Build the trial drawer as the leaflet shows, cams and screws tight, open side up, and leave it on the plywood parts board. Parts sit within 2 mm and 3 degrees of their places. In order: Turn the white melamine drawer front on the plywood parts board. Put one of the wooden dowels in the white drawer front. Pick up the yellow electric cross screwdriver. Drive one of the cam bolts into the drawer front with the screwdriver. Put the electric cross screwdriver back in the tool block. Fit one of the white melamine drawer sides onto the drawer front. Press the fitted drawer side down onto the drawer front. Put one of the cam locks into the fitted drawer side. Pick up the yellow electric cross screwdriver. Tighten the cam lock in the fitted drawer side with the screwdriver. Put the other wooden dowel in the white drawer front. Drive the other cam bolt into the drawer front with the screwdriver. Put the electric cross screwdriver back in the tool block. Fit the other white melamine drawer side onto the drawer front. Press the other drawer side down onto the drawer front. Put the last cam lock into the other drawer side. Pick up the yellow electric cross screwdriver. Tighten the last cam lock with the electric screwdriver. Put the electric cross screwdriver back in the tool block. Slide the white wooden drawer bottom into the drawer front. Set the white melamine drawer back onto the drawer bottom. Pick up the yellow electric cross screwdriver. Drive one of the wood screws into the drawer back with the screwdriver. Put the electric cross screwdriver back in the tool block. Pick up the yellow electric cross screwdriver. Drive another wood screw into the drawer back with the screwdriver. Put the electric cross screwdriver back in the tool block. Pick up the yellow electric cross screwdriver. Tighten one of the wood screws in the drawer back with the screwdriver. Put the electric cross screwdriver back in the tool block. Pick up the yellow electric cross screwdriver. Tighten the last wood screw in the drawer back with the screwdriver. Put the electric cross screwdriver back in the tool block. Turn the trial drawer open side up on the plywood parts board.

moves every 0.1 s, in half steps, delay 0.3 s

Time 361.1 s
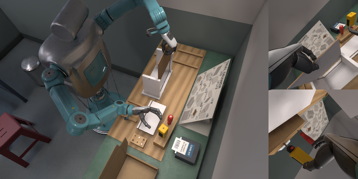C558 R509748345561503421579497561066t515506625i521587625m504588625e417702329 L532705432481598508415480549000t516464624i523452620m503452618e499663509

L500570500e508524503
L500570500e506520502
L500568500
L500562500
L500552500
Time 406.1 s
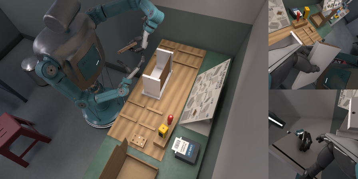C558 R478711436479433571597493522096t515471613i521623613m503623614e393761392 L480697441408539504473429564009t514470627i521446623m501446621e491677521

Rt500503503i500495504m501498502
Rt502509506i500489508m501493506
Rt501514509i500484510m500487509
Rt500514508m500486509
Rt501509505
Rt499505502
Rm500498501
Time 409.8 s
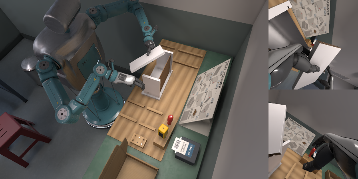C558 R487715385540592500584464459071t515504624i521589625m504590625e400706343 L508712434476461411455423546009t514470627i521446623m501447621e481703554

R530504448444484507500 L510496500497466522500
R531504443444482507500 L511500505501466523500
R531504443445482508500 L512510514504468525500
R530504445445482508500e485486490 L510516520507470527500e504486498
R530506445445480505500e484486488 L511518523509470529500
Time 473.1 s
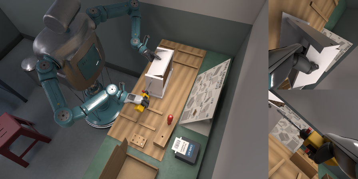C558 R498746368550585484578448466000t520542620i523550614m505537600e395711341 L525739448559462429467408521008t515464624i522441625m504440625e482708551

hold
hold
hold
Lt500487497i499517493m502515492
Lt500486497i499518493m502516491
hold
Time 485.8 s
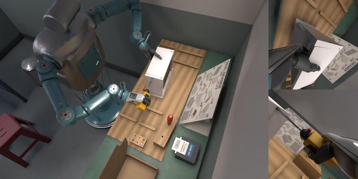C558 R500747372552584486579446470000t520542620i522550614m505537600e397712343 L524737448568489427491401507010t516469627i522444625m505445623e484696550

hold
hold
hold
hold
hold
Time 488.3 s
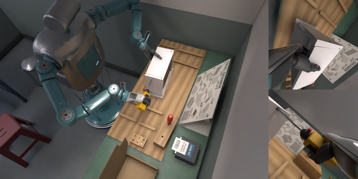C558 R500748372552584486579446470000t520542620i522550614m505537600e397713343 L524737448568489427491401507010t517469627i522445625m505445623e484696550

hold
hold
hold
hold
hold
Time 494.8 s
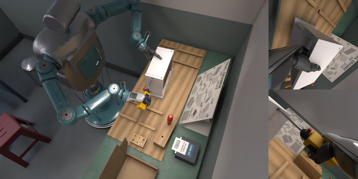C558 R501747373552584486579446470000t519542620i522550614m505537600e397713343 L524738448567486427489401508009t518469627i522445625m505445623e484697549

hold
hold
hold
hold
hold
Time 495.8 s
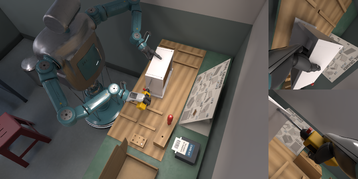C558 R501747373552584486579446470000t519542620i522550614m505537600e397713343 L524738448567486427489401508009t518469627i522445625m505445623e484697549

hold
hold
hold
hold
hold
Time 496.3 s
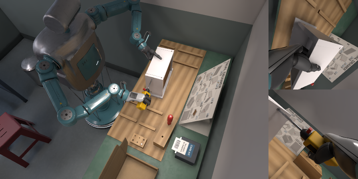C558 R501747373552584486579446470000t519542620i522550614m505537600e397713343 L524738448567487427489401508009t518469627i522445625m505445623e484697549

hold
hold
hold
hold
hold
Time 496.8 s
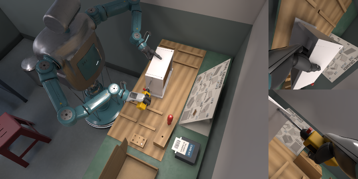C558 R501748373552584486579446470000t519542620i522550614m505537600e397713343 L524738448567487427489401508009t518469627i522445625m505445623e484697549

hold
hold
hold
hold
hold
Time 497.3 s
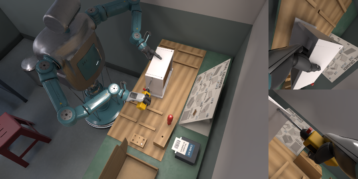C558 R501748373552584486579446470000t519542620i522550614m505537600e397713343 L524738448567487427489401508009t518469627i522445625m505445623e484697549

hold
hold
hold
hold
hold
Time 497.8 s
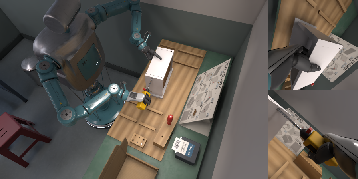C558 R501748373552584486579446470000t519542620i522550614m505537600e397713343 L524738448567487427489401508009t518469627i522445625m505445623e484697549

hold
hold
L492498484
R504498522
hold
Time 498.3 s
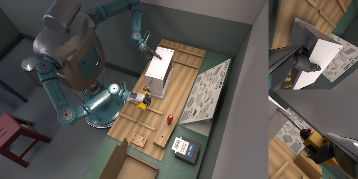C558 R501748373552584486579446470000t519542620i522550614m505537600e397713343 L524738448567487427489401508009t518469627i522445625m505445623e484697549

hold
hold
hold
hold
hold
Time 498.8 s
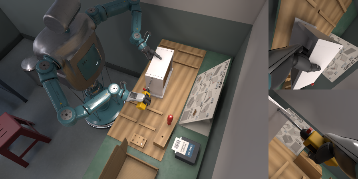C558 R501748373552584486579446470000t519542620i522550614m505537600e397713343 L524738448567487427489401508009t518469627i522445625m505445623e484697549

R505496521
hold
hold
hold
hold
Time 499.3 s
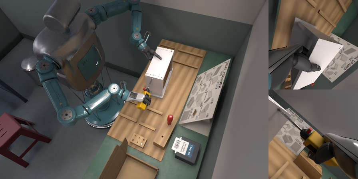C558 R501748373552584486579446470000t519542620i522550614m505537600e397713343 L524738448567487427489401508009t518469627i522445625m505445622e484697549

hold
hold
hold
hold
hold
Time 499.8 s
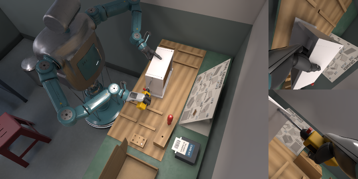C558 R501747373552584486579446470000t519542620i522550614m505537600e398713343 L524738447567487427489401508009t518469627i522445625m505445622e484697549

hold
hold
hold
hold
hold
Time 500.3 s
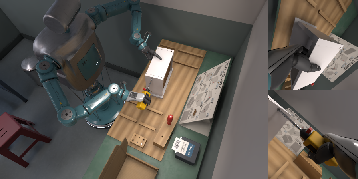C558 R501747373552584486579446470000t519542620i522550614m505537600e398713343 L524738447567487427489401508009t518469627i522445625m505445622e484697549

L490498486
R505498521
hold
hold
hold
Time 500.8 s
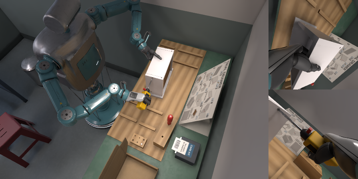C558 R501747373552584486579446470000t519542620i522550614m505537600e398713343 L524738447567487427489401508009t518469627i522445625m505446622e484697549

hold
hold
hold
hold
hold
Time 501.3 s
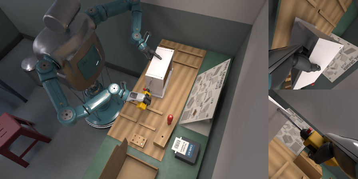C558 R501748373552584486579446470000t519542620i522550614m505537600e398713343 L524738447567487427489401508009t518469627i522445625m505446622e484697549

hold
hold
hold
hold
hold
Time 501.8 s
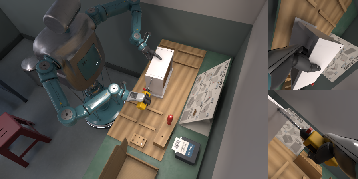C558 R501748373552584486579446470000t519542620i522550614m505537600e398713343 L524738447567487427489401508009t518469627i522445625m505446622e484697549

hold
hold
hold
hold
hold
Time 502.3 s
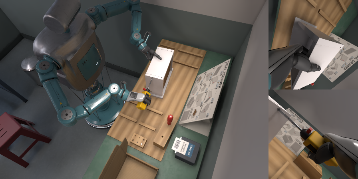C558 R501748373552584486579446470000t519542620i522550614m505537600e398713343 L524738447567487427489401508009t518469627i522445625m505446622e484697549

hold
hold
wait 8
L490498486
R504496522
hold
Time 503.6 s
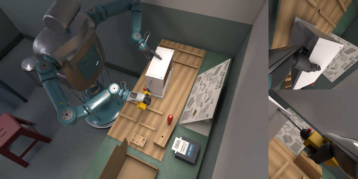C558 R501748373552584486579446470000t519542620i522550614m505537600e398713343 L524738447567487427489401508009t518469627i522445625m505446622e484697549

L492498484
hold
hold
hold
hold
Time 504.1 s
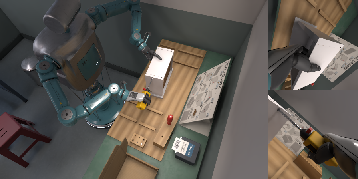C558 R501747373552584486579446470000t519542620i522550614m505537600e398713343 L524738447567487427489401508009t518470627i522445625m505446622e484697549

hold
hold
hold
hold
hold
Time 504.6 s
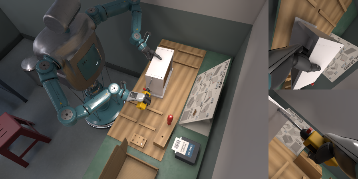C558 R501747373552584486579446470000t519542620i522550614m505537600e398713343 L524738447567487427489401508009t518470627i522445625m505446622e485697549

hold
hold
L490498486
hold
hold
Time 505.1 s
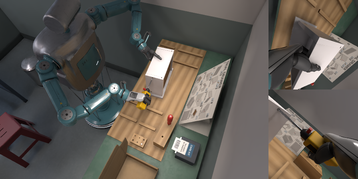C558 R501748373552584486579446470000t519542620i522550614m505537600e398713343 L524738447567487427489401508009t518470627i522445625m505446622e485697549

hold
hold
hold
hold
hold
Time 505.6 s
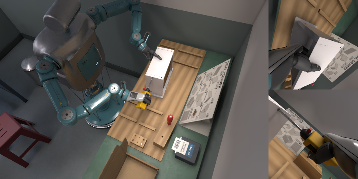C558 R501747373552584486579446470000t519542620i522550614m505537600e398713343 L524738447567487427489401508009t518470627i522445625m505446622e485697549

hold
hold
hold
hold
hold
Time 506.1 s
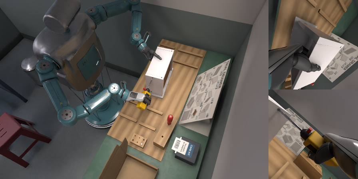C558 R501747373552584486579446470000t519542620i522550614m505537600e398713343 L524738447567487427489401508009t518470627i522445625m505446622e485697549

hold
hold
hold
hold
hold
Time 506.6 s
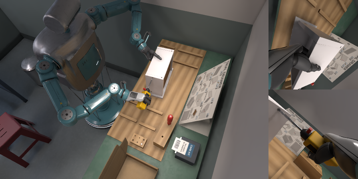C558 R501747373552584486579446470000t519542620i522550614m505537600e398713343 L524738447567487427489401508009t518470627i522445625m505446622e485697549

hold
hold
hold
hold
hold
hold
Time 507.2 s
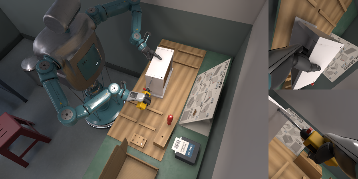C558 R501747373552584486579446470000t519542620i522550614m505537600e398713343 L524738447567487427489401508009t518470627i522445625m505446622e485697549

hold
hold
hold
hold
L490498486
hold
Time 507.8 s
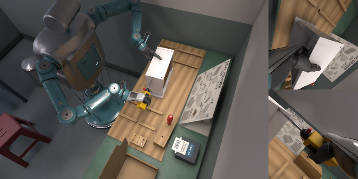C558 R501747373552584486579446470000t519542620i522550614m505537600e398713343 L524738447567487427489401508009t518470627i522445625m505446622e485697549

hold
hold
hold
hold
hold
hold
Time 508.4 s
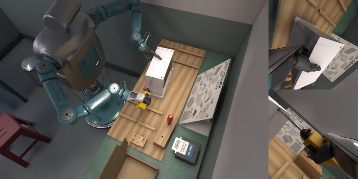C558 R501747373552584486579446470000t519542620i522550614m505537600e398713343 L524738447567487427489401508009t518470627i522445625m505446622e485697549

hold
hold
R504498522 L492498484
hold
hold
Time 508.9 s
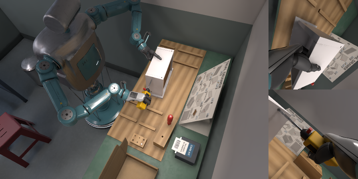C558 R501747373552584486579446470000t519542620i522550614m505537600e398713343 L524738447567487427489401508009t518470627i522445625m505446622e485697548

hold
hold
hold
hold
hold
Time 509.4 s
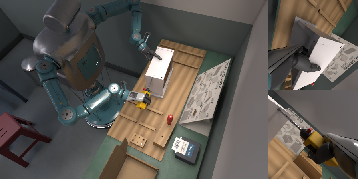C558 R501748373552584486579446470000t519542620i522550614m505537600e398713343 L524738447567487427489401508009t518470627i522445624m505446622e485697548

hold
hold
hold
hold
hold
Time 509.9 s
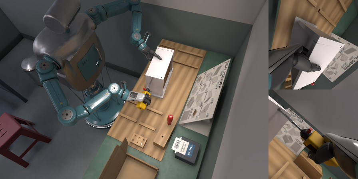C558 R501748373552584486579446470000t519542620i522550614m505537600e398713343 L524738447567487427489401508009t518470627i522445624m505446622e485697548

hold
R505496521
hold
hold
hold
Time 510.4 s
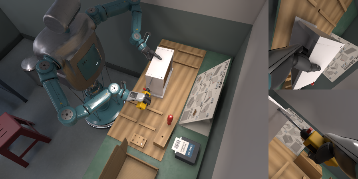C558 R501748373552584486579446470000t519542620i522550614m505537600e398713343 L524738447567487427489401508009t518470627i522445624m505446622e485697548

R503494517 L492498487
R502494511 L493498490
R501494508 L496498492
R500492503 L497500493
R498492499 L498500496
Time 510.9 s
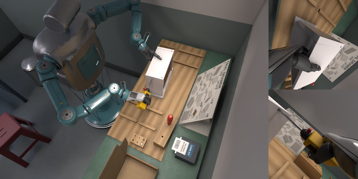C558 R501747373552584486579446470000t520542620i522550614m505537600e398713343 L524738447567487427489401508009t518470627i522445624m505446622e485697548

R496494495 L500500497
R497496490
R493496485 L500502497
R492498480
R491498479e485490490 L500504497
